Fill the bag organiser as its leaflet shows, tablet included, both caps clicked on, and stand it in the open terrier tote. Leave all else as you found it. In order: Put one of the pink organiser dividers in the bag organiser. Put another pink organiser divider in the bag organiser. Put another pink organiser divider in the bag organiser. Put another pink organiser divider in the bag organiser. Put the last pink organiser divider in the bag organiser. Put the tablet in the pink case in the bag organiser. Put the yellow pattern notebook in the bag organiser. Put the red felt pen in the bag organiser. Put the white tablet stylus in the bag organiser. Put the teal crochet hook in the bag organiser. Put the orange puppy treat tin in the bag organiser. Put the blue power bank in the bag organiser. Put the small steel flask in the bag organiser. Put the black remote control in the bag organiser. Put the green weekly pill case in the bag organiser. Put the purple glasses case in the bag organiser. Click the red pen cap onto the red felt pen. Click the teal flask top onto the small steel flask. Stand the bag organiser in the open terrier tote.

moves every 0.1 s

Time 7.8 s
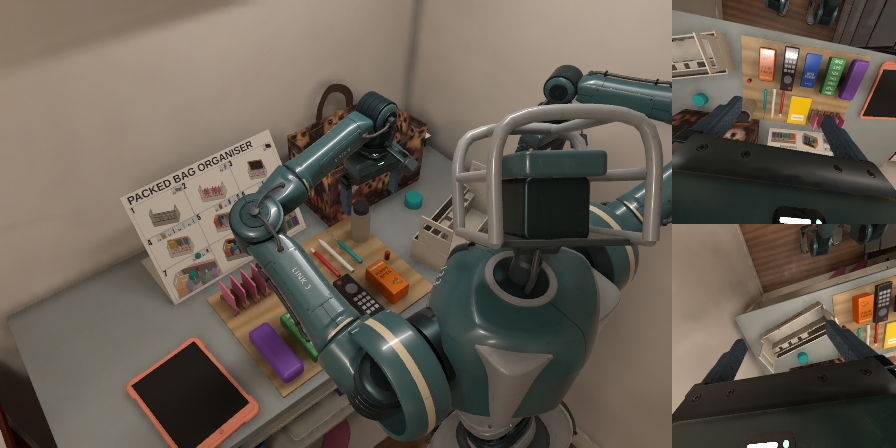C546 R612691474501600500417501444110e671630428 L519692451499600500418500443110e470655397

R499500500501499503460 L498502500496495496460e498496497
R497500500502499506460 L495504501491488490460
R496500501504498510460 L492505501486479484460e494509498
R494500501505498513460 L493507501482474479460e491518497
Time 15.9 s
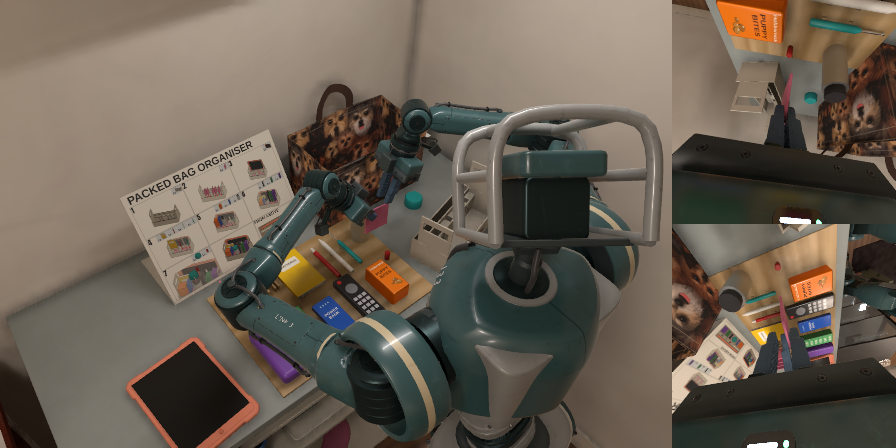C546 R531717479474595483555500416018e619674480 L523726474554576536445500584003e460694388

R496525495
R495522496
R497513497
R499505499
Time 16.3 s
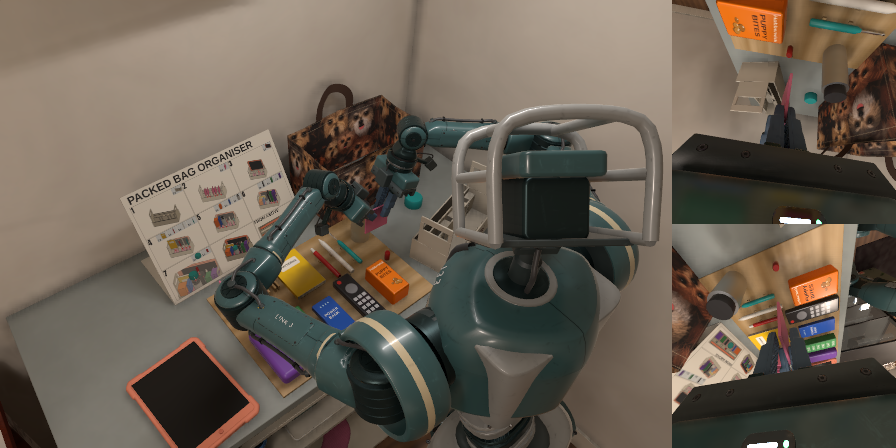C546 R529726477474595483554500416018e618678480 L523726474554576536445500584003e460694388

hold
R500500500
R500500500500500500483
hold
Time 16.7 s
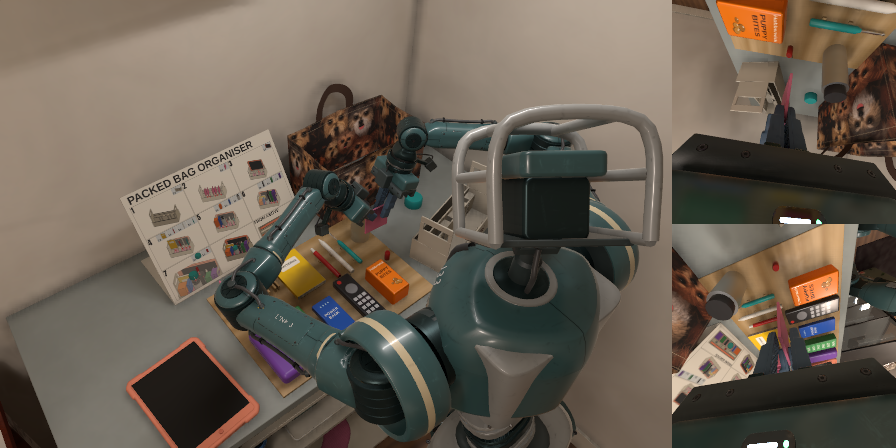C546 R529726477474595483554500416014e618678480 L523726474554576536445500583003e460694388

hold
hold
hold
hold
L500500500500500500513
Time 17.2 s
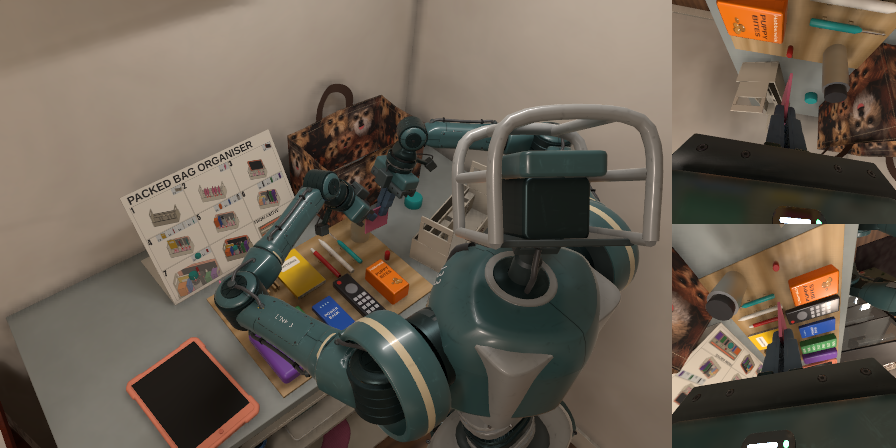C546 R529726477474595483554500416003e618678480 L523726474554576536445500584003e460694388

hold
hold
L500500500
hold
hold
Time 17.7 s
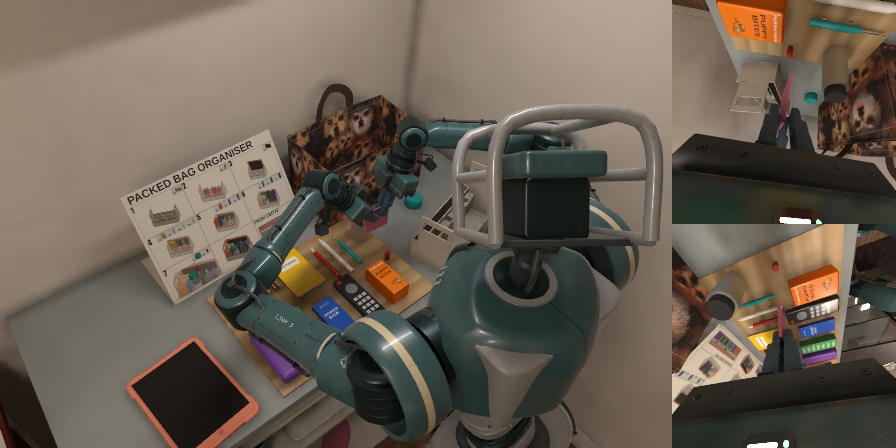C546 R529726477474595483554500416003e618678480 L523726474554576536445500584016e460694388

L496495497500499500500
L488486493
L479483489500495500500
L474491487500488500500
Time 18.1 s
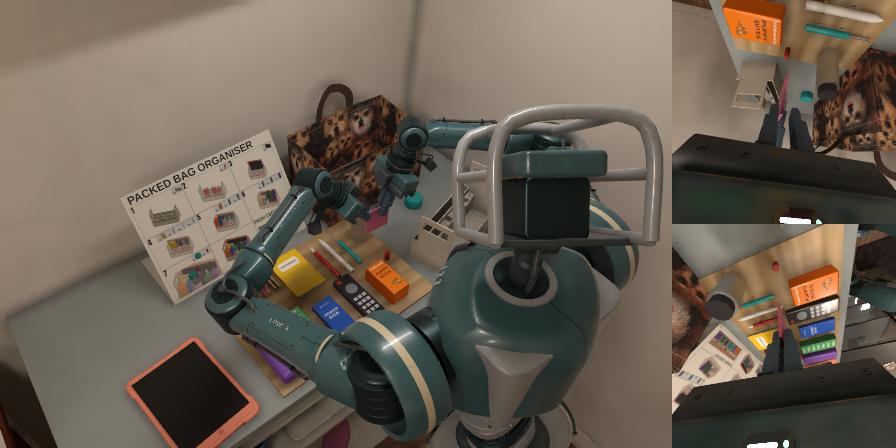C546 R529726477474595483554500416003e618678480 L517722471552576539441499580016e457692384

R507497501500506500500e509493500 L468505487500478500500
R520491503500515500500e525491497 L462517486500470500500e479500464
R537485505500527500500 L458524484499465500500
R551482507500536500500 L457525484500463500500
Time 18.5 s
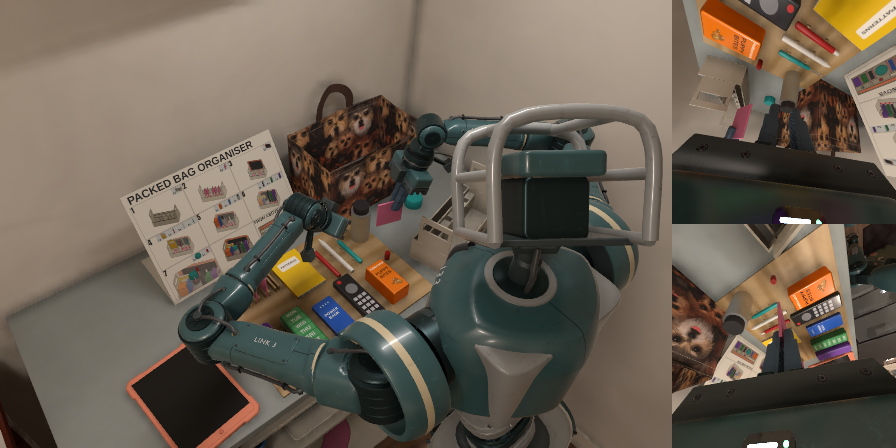C546 R540722479470595491529500404003e628675479 L501728465530577557412499548016e449692370

R553486507499537500500 L456528483500462500500
R544490506499532500500 L455526483500461500500
R534496505499525500500 L454526482500461499500
R530500505500522499500 L454526481500462500500
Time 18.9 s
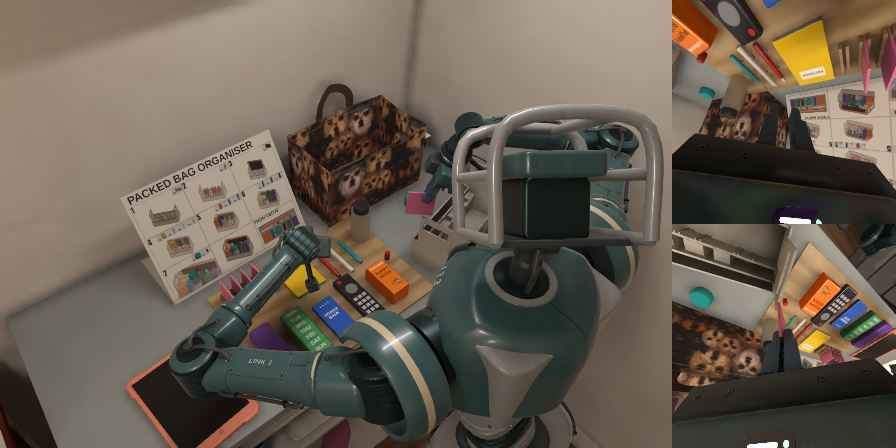C546 R558719481469595504486500401003e647674472 L482740457496576565400500494016e446698358

R531510505500522499500 L454526480500462500500
R534523505500524500500 L454526479500461500500
R532529504500522500500 L459524480500465500500e504513495
R523526502500515500500 L467520484500471500500e504509499
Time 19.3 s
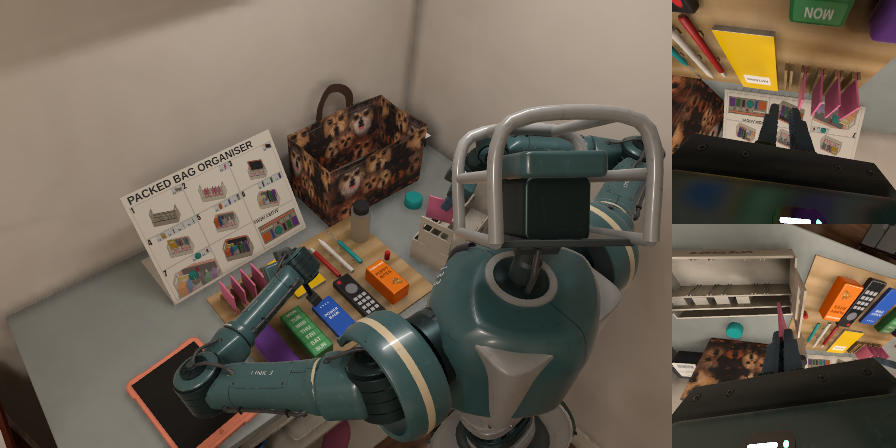C546 R571728483472595514455500410003e659676465 L464750449465576555416500446016e447705353

R516527502500511500500 L477513489499481500500
R515534502499511500500 L490506495499491500500
R515538501499510500500
R512535501500508500500
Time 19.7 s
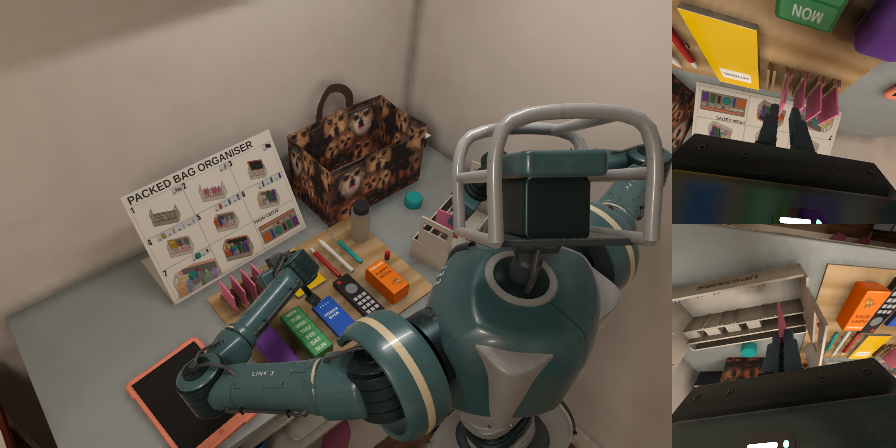C546 R577742483474595517443500418003e663678461 L460752447458576549423500436016e448707353

R507525501500505500500 L500500500
R503512500
R501502500
hold
hold
